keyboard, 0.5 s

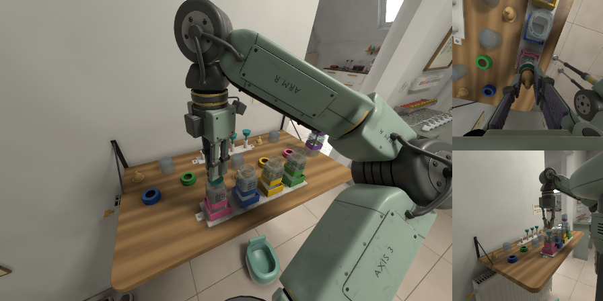R -29 232 269, 0 100 0, 64 0 -77, 23. Base. Camera 405, 0 57 82, 100 0 0

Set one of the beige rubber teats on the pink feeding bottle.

> d2 f6 w1 x2
